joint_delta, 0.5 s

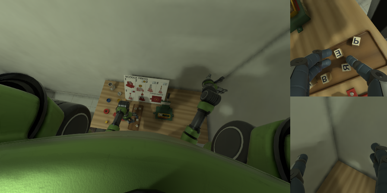R joints 20 -14 127 12 -44 97, 510 -436 1189, 51 -72 -47, -82 -57 0, 126, tips 0 -75 146, 12 74 147, -12 74 147. L joints -3 -19 86 6 -101 -43, 231 128 827, -3 -53 -85, -82 50 -28, 29, tips 0 24 145, 12 -22 146, -12 -23 146. Torso joints 829. Base. Head 9 68. Camera 88 8 1809, 37 6 -93, 15 -99 0

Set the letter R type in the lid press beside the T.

L528492506456500468501t500500500i500500500m500500500 B500500500
